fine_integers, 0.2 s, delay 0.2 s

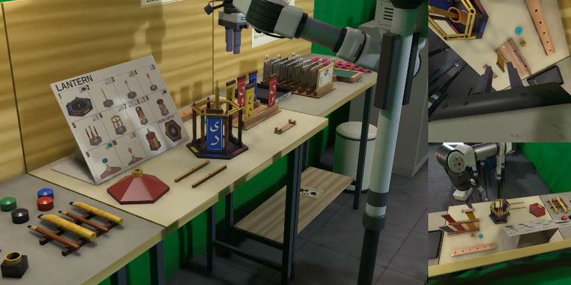R 782 142 281, -1 0 -100, 100 -1 -1, 32. Base. Camera -686 1158 677, 78 -50 -38, -54 -84 0
78168,14244,28073,-22294,-22004,101,3180,0,0,0

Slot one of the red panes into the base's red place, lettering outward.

84363,7482,23774,-19338,-24693,222,3180,11,12,0
